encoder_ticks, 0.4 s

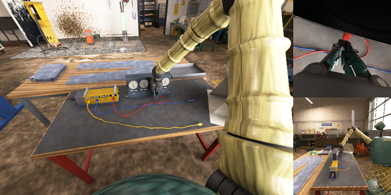R joints 139 23 7 108 -46 -31 39, 745 -327 58, 14 -2 -99, -18 -98 0, 7. Torso joints 563. Base. Head -20 41. Camera 129 -29 617, 71 -26 -65, -34 -94 0
3635,2305,2129,3273,1526,1700,2494,7,563,0,0,2048,1823,2510

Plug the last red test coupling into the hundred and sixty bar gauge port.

3630,2305,2131,3257,1526,1702,2490,0,563,0,0,2048,1823,2510
